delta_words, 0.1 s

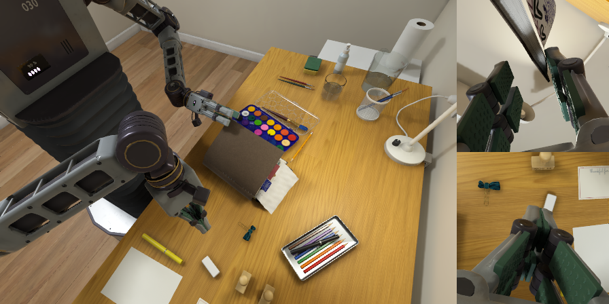R -87 488 158, 25 94 -24, -75 3 -67, 0. L -22 543 511, 82 -3 -57, 41 72 55, 37. Camera 690, -4 82 57, 100 5 0

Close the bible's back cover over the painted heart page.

R right 0 L right 14 down 28 away 13 tipaway 2 ccw 2 tipleft 7 open 3
